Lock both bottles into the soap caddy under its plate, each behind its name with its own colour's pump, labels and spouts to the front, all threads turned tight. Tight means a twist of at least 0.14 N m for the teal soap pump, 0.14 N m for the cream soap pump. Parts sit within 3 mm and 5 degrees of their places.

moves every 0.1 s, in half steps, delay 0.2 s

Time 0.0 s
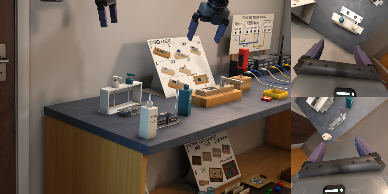C514 R553554672480590539595508531094e556487573 L465557774517598505465511407094e417519691

hold
B500500497
B500500491
B500500482
B500500472
B500500463
B500500455
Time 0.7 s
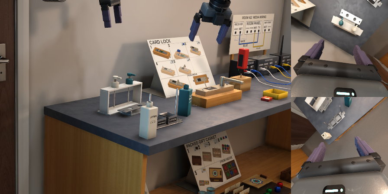C514 R556554665482590540596508526094e554487566 L473557772517598505460511409094e421519692

B500500448
B500500441
B500500435
B500500430
B500500427
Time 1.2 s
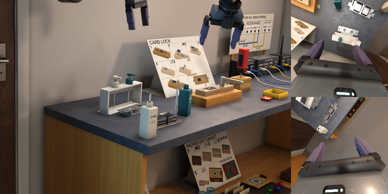C514 R563554639491590543600508505094e540487542 L505557760518598501442511419094e437519693

B500500424
B500500422
B500500421
B500500421
B500500423
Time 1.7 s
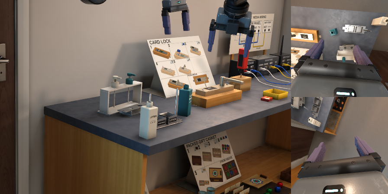C514 R563554596505590543596508473094e513487515 L547557730517598495419511442094e459519689

B500500426
B500500429
B500500433
B500500439
B500500446
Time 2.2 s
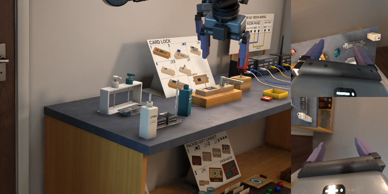C514 R553554565516590541586508449094e481487497 L571557698515598491407511465094e478519680

B500500453
B500500461
B500500469
B500500478
B500500487
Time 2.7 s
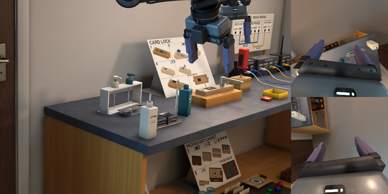C514 R541554545523590537575508435094e459487491 L583557673513598488402511482094e487519672

hold
hold
L494506516505520497476 B500500500
L486514535513544495500
L477522553523570494500
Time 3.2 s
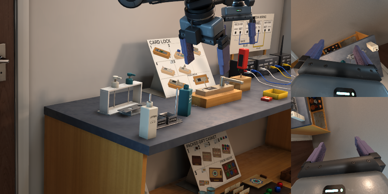C514 R540554543523590537575508434094e457487490 L583558673514599490401513495094e488519671

L470528570529590493500
L466530577531598494500
L468530576534600497500
L470530576535602501500
L468528576534602506500
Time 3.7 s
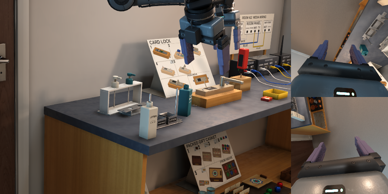C514 R540554543523590537574508434094e456487490 L576565690516599505428508569070e477522680

L468528576535602510500
L468530576536600513500
L468530578537598517500
L468530578538598521500
L467528581539596525500
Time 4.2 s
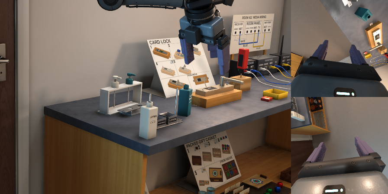C514 R540554543523590537574508434094e456487490 L566574714519595525528471591070e468521699

L466530583540594527500e489440627
L466534583539594533500e505422631
L465538581540592537500e520410619
L468552576539590540500e534410594
L469566572538586542500e545426563
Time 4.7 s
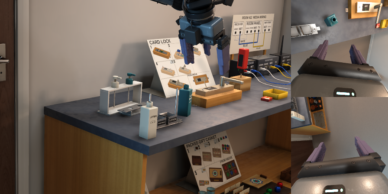C514 R540554543523590537574508434094e456487490 L557582734521589541591467526070e467502733

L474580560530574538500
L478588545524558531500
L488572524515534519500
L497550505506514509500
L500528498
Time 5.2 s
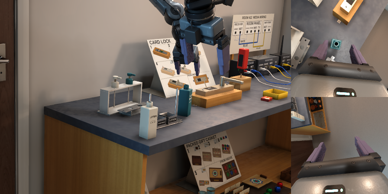C514 R540554543523590537574508434094e456487490 L551604749522583552592499461070e478493739

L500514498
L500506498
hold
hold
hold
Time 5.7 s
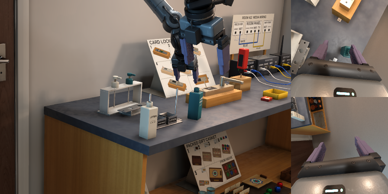C514 R540554543523590537574508434094e456487490 L551607749522583552592500461070e480496736

L519494477500506500500
L538490455500510500500
L541496452500510500500
L530504465500508500500
L518508481
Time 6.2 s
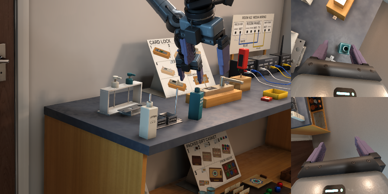C514 R540554543523590537574508434094e456487490 L557606742525583550590500455070e483497734

L508506492
L500504498
hold
L500502500
hold
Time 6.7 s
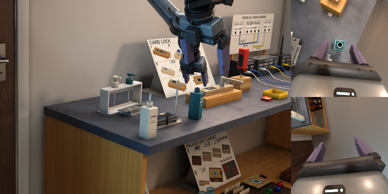C514 R540554543523590537574508434094e456487490 L559608739526583550589500454070e485498732

L500500500
hold
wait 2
L505516503
L510534508500498500500
L513542509
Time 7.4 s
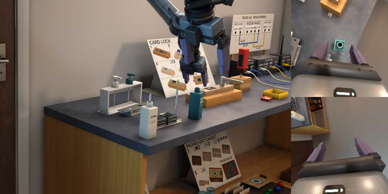C514 R540554543523590537574508434094e456487490 L559608739526583550589500454070e485499731

L509542512
L505536513
L504528509500500500460
L503518505500500500460
L500508502500500500460
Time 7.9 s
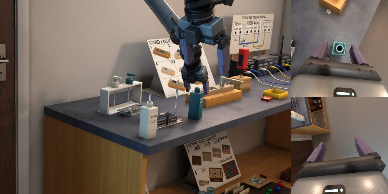C514 R540554543523590537574508434094e456487490 L562619742525583550589500455070e491504721

L500502502
hold
hold
L500500498500500500460
L500500500500500500460
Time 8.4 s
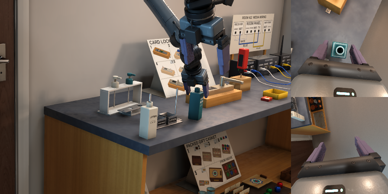C514 R540554543523590537574508434094e456487490 L562621743525583550589500455057e492505719

L500500500500500500490
L500500500500500500490
L500500500500500500490
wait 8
L500472500
L497444495
L485430475500504500500
